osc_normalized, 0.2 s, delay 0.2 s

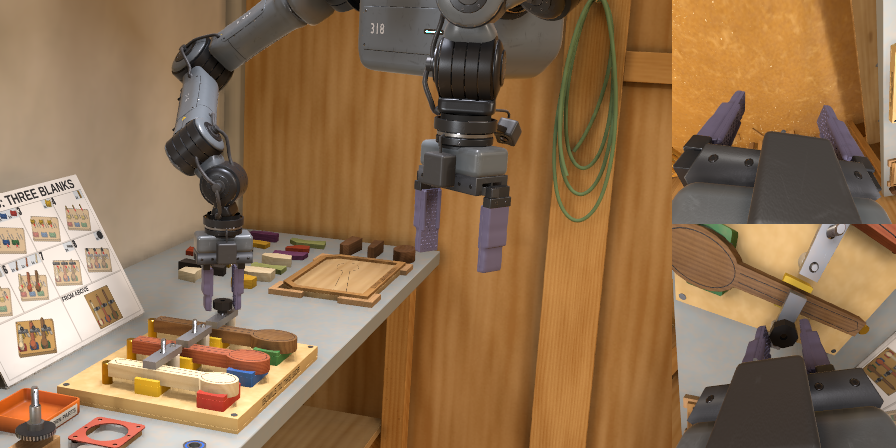R 267 -246 956, 0 0 -100, 94 -35 0, 40. L 317 378 1194, 0 0 -100, 0 -100 0, 94. Base. Camera 1069 1159 1456, -58 -78 -22, -81 59 4

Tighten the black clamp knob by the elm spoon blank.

[0.001, 0.002, -0.001, 0.000, 0.000, 0.651, 0.16, 0.000, 0.000, 0.000, 0.000, 0.000, 0.000, -1.00, 0.000, 0.000, 0.000]
